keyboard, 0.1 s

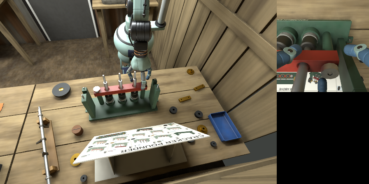R 34 535 437, 5 97 -22, 95 -11 -30, 78, tips 0 -48 147, 41 24 146, -40 22 146. Base. Camera 685, 3 82 57, 100 -4 0

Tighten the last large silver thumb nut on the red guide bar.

> d3 f1 w2 middle 0 3 0
